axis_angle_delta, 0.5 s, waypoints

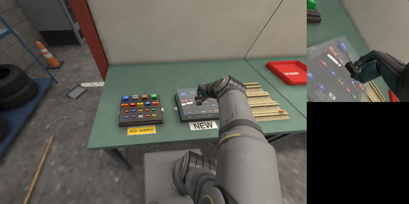R 359 -111 86, 9 -19 -98, 100 3 9, 8, tips 12 27 104, 21 48 106, 4 48 105. Base. Camera 14 152 506, 62 -5 -78, -8 -100 0

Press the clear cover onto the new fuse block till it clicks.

position: -0.2 0.1 -1.5; rotation: 0.40 0.89 0.22 0.2; gripper: 0.0; thumb: 0.6 4.1 -2.6; index: -0.6 -2.4 -1.2; middle: -0.1 -2.1 -1.2
